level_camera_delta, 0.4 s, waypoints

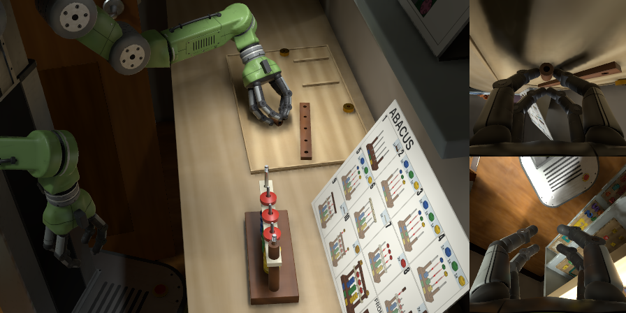R -338 940 800, 0 100 0, 69 0 72, 30, tips 18 -23 146, 18 23 147, -18 23 147, -18 -23 147. L 74 947 1219, 37 68 -63, 86 0 51, 18, tips 18 15 146, 18 -19 147, -18 -9 147, -18 5 147. Base. Camera 982, -2 66 75, 100 4 0

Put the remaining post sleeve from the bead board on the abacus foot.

R500500500500500500501t500499500i500501500m500501500r500499500 L500501500500500500482t500492497i500513496m500512494r500487494
